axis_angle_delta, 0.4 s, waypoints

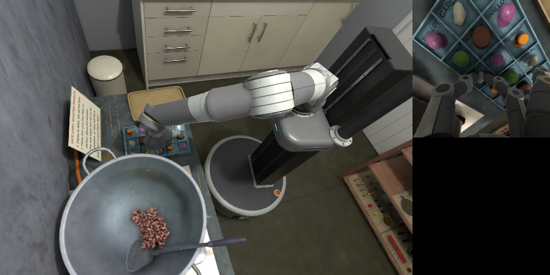R 610 53 23, -5 -7 -100, -61 -78 9, 10, tips 0 -18 176, 30 111 168, 0 15 179, -30 110 168. Base. Camera 615 505 950, -21 -47 -86, -98 11 18

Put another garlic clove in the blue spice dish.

position: 0.0 0.0 0.1; gripper: 2.1; thumb: 0.0 -0.6 0.0; index: 0.0 0.2 -0.2; middle: 0.0 0.7 0.0; ring: 0.0 0.3 -0.2
